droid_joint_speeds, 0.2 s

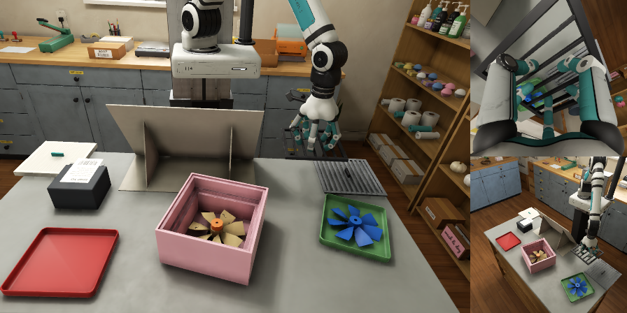R joints -35 35 102 2 41 -46, 504 319 154, 1 4 -100, 19 98 4, 66, tips 0 -40 146, 35 -12 145, 24 34 146, -25 34 146, -35 -12 146. Torso joints 804. Base. Camera 1216 -33 599, -82 13 -56, 13 99 5

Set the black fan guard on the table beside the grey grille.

[-0.14, 0.15, 0.36, 0.00, -0.54, 0.04, 0.68, 0.000, 0.000, 0.000, 0.000, 0.000, 0.000, 0.000, 0.000, 0.000, 0.000, 0.000, 0.000, 0.000, 0.000, 0.000, 0.000, 0.000, 0.000, 0.00]
